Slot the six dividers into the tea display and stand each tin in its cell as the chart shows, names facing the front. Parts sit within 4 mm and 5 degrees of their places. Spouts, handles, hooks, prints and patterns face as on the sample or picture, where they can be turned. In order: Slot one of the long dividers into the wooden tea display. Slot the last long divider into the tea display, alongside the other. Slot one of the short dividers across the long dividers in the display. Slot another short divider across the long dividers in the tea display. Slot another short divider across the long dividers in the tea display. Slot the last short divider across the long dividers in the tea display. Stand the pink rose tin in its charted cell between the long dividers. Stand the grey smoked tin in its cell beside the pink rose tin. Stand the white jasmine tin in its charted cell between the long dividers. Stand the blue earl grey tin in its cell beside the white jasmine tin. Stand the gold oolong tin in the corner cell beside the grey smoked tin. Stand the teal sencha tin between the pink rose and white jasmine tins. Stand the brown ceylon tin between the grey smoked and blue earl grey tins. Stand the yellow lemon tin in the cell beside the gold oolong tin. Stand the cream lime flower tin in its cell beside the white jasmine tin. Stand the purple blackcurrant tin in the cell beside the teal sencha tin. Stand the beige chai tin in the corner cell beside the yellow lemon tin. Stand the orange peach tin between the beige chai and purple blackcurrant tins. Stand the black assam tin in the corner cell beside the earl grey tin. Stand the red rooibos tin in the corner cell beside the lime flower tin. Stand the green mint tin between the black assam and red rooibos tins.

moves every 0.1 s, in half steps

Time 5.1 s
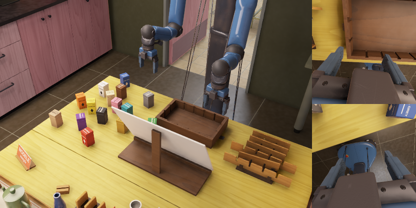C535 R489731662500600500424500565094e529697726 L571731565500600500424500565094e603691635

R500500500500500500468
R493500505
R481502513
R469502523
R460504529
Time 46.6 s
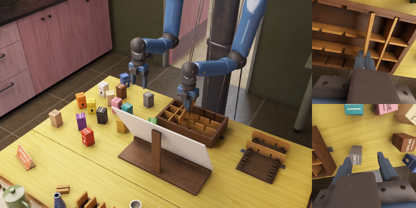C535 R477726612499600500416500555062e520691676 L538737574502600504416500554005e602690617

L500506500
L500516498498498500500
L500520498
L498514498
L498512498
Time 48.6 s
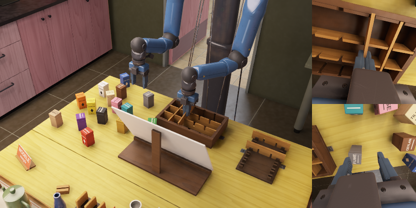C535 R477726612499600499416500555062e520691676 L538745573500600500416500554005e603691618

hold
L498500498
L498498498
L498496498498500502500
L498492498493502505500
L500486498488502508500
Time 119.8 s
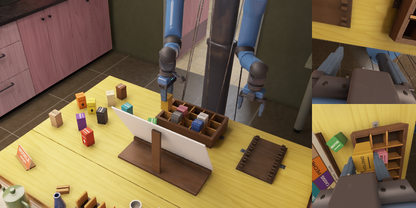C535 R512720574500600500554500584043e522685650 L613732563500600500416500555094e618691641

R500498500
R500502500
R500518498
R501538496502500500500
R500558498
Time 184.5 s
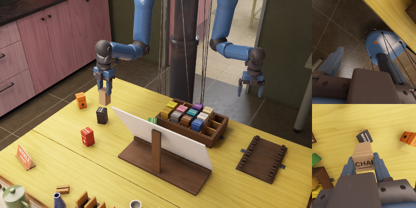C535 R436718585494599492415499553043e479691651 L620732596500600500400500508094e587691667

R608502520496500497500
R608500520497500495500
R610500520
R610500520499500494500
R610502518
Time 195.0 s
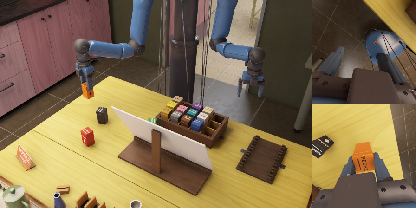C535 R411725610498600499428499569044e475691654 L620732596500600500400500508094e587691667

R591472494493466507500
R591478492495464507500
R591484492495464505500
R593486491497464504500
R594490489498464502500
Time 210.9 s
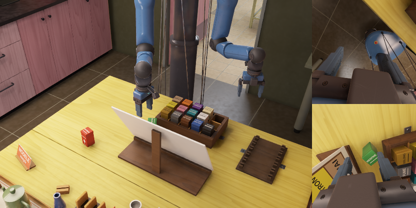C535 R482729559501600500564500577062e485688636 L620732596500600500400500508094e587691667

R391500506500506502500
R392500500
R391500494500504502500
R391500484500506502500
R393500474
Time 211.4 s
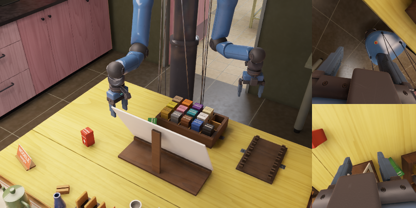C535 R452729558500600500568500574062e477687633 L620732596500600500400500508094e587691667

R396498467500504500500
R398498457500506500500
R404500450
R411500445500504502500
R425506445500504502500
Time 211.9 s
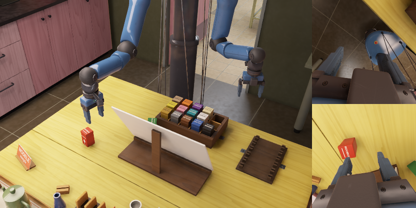C535 R426729545501600500571499571062e463678618 L620732596500600500400500508094e587691667

R440514450500504502500
R462522464
R482524478
R494516491
hold
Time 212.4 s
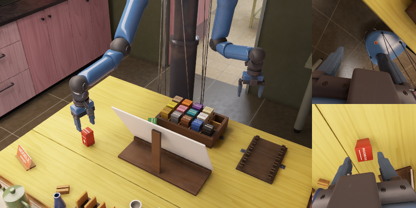C535 R418734539500600500572499570062e456669608 L620732596500600500400500508094e587691667

R502500500
hold
hold
hold
R500522498500502500500
R500544498
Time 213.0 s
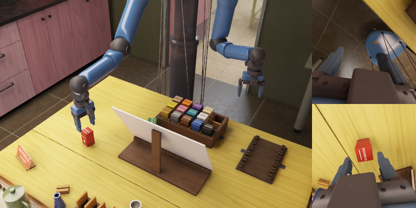C535 R418735539500600500572500570062e456669608 L620732596500600500400500508094e587691667

R500548500
R500540500
R500522500
hold
R500500500
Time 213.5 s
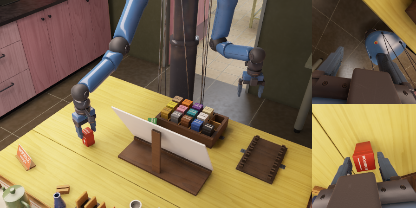C535 R418745539500600500572500569062e455667607 L620732596500600500400500508094e587691667

R502500502500500500460
R500500500500500500460
R500500500500500500460
hold
R500498500500500500460
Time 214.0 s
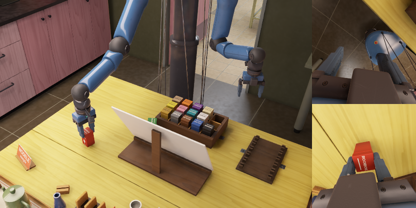C535 R418745539500600500572500569045e455667607 L620732596500600500400500508094e587691667

R500498500500500500490
R500496500500500500490
R502482500500494500490
R504464503500486500500
R511450506500476500500
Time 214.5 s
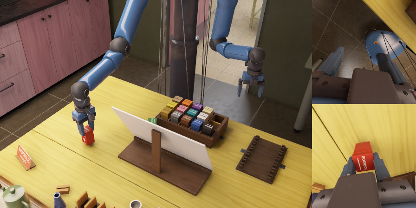C535 R418741539500600500569500573043e456668608 L620732596500600500400500508094e587691667

R519444510500468500500
R532446516500464500500
R541450518500462500500
R549460521500462500500
R551466522502464498500
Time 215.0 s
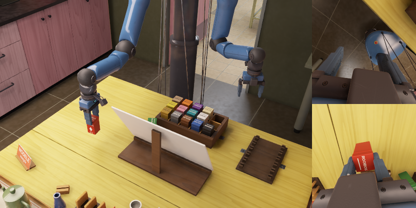C535 R428727543499600499541501591043e463676615 L620732596500600500400500508094e587691667

R555472522502464498500
R557476523500464500500
R561482523500464500500
R561484523500464498500
R561486523500462498500
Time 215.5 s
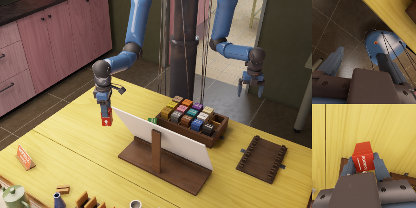C535 R444721549500600500507500600043e471682622 L620732596500600500400500508094e587691667

R561488521500462500500
R561490521500464502500
R561492523496464501500
R563494524494464501500
R563494524494464501500
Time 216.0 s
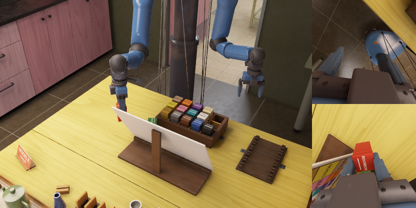C535 R459719554499600497475502597043e478686630 L620732596500600500400500508094e587691667

R563496522494464501500
R563498522496464501500
R563498520498464502500
R564498518498464502500
R564498516498464502500
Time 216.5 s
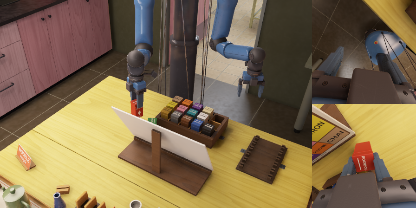C535 R478718560499600492441506580043e484689639 L620732596500600500400500508094e587691667

R562500516498464500500
R562500516498464500500
R564500516500464502500
R565498514500464502500
R565498512500462500500
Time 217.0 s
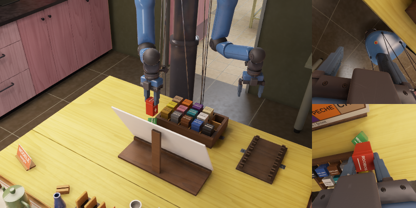C535 R494718564500600491419505558043e488690643 L620732596500600500400500508094e587691667

R563500512500462500500
R563500510500464500500
R565498510500464502500
R566498508500464502500
R566498508502464500500
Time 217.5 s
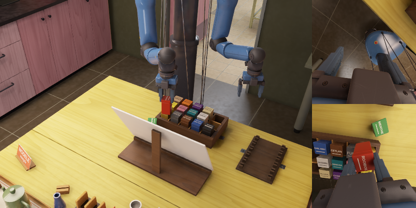C535 R514718566502600491403504523043e491690642 L620732596500600500400500508094e587691667

R566498508502462500500
R564500506502462502500
R564500504502464502500
R566498504502464500500
R566498504502464500500
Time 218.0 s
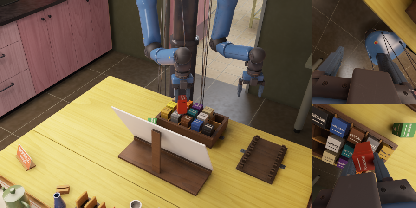C535 R532718567503600494401502488043e497688638 L620732596500600500400500508094e587691667

R567498502504464503500
R567498500504464503500
R567498500504464503500
R565498500505464505500
R565498498504464503500
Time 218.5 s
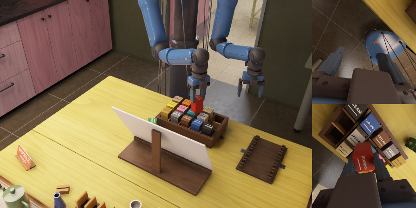C535 R550718567500600499411500454043e507684631 L620732596500600500400500508094e587691667

R565500498502464500500
R567500500502464500500
R567498502500464500500
R565498500500464500500
R562498497500464500500
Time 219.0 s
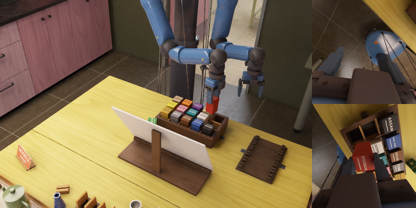C535 R567718567500600500429500429043e518678625 L620732596500600500400500508094e587691667

R549502497500470498500
R535508500500480498500
R516506501498490500500
R504500499498496500500
hold
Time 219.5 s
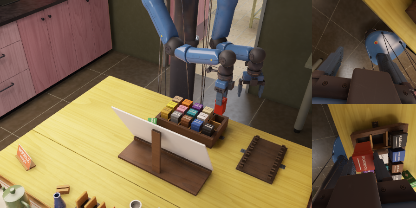C535 R577720566500600500445500416043e523675623 L620732596500600500400500508094e587691667

hold
R498520502
R497542504
R499560504
R500568502
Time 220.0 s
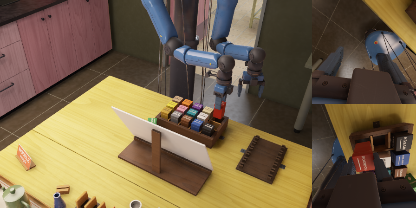C535 R577728567500600500445500416043e522676624 L620732596500600500400500508094e587691667

R500566502
R500556500
R500542500
R500528500500500500510
R500514500500500500504
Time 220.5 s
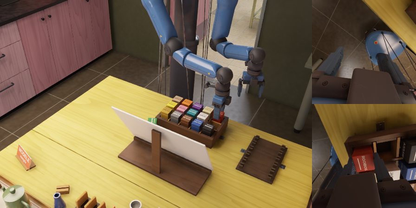C535 R577742567500600500445500416043e522676624 L620732596500600500400500508094e587691667

R500506500
hold
hold
R500498500
hold
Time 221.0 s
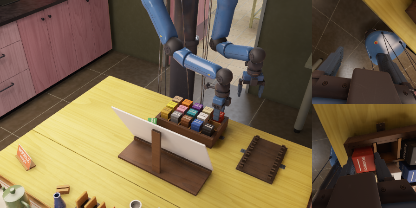C535 R577743567500600500445500416047e522676624 L620732596500600500400500508094e587691667

hold
hold
R500488500
R500476500
R500464500
R494458501500498500515
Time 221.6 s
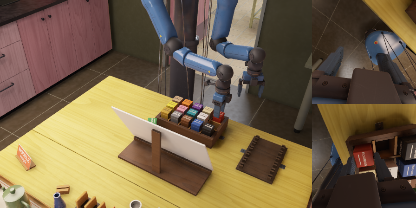C535 R577737566500600500445500416047e521676624 L620732596500600500400500508094e587691667

R472466497500494500500
R446478494500490500500
R423490490500488500500
R409498487500486500500
R403500486500484500500
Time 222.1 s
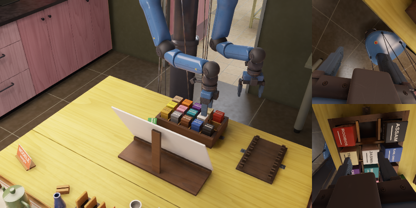C535 R558733564500600500455500411062e512681628 L620732596500600500400500508094e587691667

R401500488502482500500
R401500488502482502500
R401500488500484502500
R401500486500484500500
R401500486500484500500
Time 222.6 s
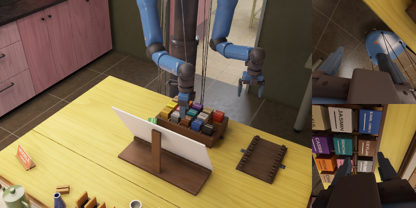C535 R531733561501600500470501405062e499686633 L620732596500600500400500508094e587691667

R401500486500484502500
R401500488500484502500
R405500488500484502500
R408500489500484502500
R419500489500486500500
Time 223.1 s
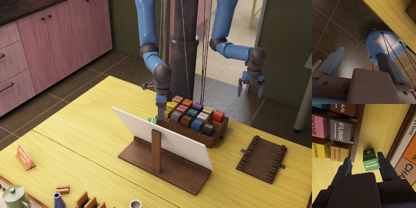C535 R504733558500600500485500401062e491688636 L620732596500600500400500508094e587691667

R433500490500488500500
R450506493500492502500
R468512496500494502500
R484510499
hold
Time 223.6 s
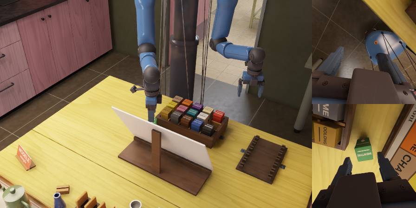C535 R494735557500600500491500400062e488688636 L620732596500600500400500508094e587691667

hold
hold
hold
R502522500
R502544498500498500500
R500548498
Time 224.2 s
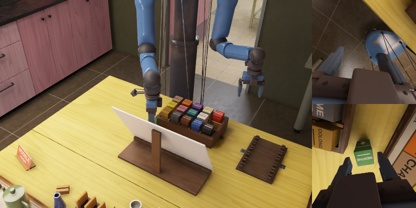C535 R495741557500600500492500400062e488688636 L620732596500600500400500508094e587691667

R500538500
R500522500
hold
hold
R500498502500500500497
hold
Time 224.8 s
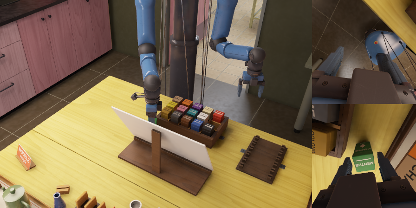C535 R495745557500600500492500400062e488689636 L620732596500600500400500508094e587691667

R500500500
hold
R500500500500500500497
hold
R500500500500500500497
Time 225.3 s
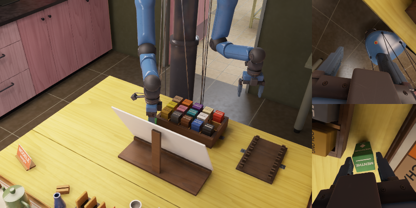C535 R495745557500600500492500400053e488689636 L620732596500600500400500508094e587691667

hold
R500498500500500500497
hold
R500500500500500500497
hold
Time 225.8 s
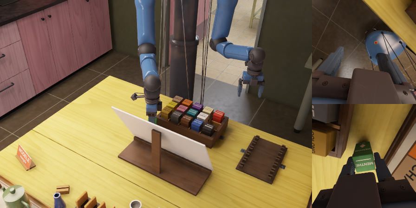C535 R495745557500600500492500400047e488688636 L620732596500600500400500508094e587691667

R500500500500500500497
hold
R500498500500500500497
hold
R500496500
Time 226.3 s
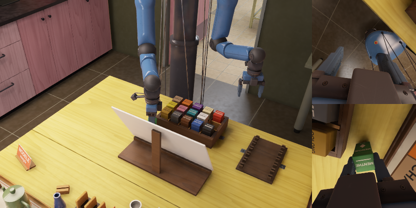C535 R495745557500600500492500400044e488688636 L620732596500600500400500508094e587691667

R500484502
R500470502
R500456500498498500500
R502446498500496500500
R511438498500488500500
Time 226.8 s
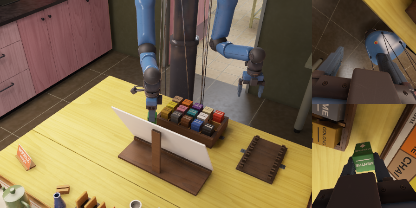C535 R495734557500600500494500400044e488688636 L620732596500600500400500508094e587691667

R525436495500478500500
R549442489500470500500
R572448485500466500500
R586460485500464500500
R592472487500464500500
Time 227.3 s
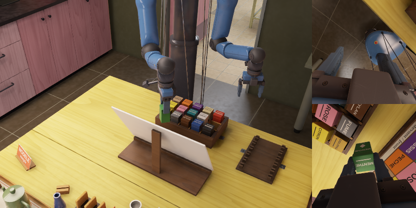C535 R512721553500600500524500403044e493686629 L620732596500600500400500508094e587691667

R594482489500464500500
R593488491500464500500
R594492495500464498500
R596494497500466498500
R597496502500466500500
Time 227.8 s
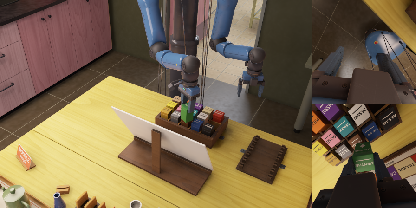C535 R538718551500600500555500417044e504681621 L620732596500600500400500508094e587691667

R597498506500464500500
R594500509500464498500
R592498511500466498500
R581498513500470500500
R569500513500474500500
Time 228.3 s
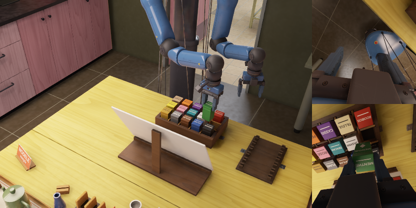C535 R563718553499600500578501438044e516674617 L620732596500600500400500508094e587691667

R549504509498480498500
R531506506498486498500
R516504503
R504502501500498500500
hold
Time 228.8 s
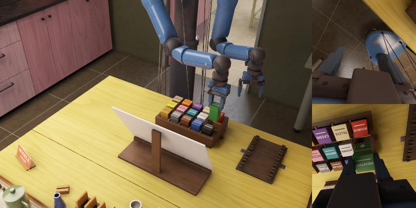C535 R569720554500600500584500445044e520672617 L620732596500600500400500508094e587691667

hold
R500518502
R500540502
R500558502
R500566500
